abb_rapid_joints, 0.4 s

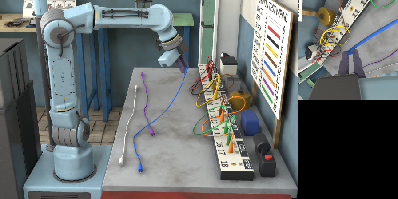R joints -78 -15 -60 103 -33 67 41, 471 33 174, 45 13 -88, -53 -75 -39, 10. Torso joints 276. Base. Camera 412 -1302 597, -5 92 -38, 100 4 -1
MoveAbsJ [-77.8,-15.3,-60.2,102.8,-33.5,66.9,40.7], vmax, fine, tool0;
g_MoveTo 10.3;
Set_torso [276.1];
Set_base [0.0,0.0,0.0];

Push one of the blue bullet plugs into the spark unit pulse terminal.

MoveAbsJ [-80.2,-15.8,-65.8,103.8,-38.1,60.1,28.0], vmax, fine, tool0;
g_MoveTo 0.0;
Set_base [0.0,0.1,0.0];
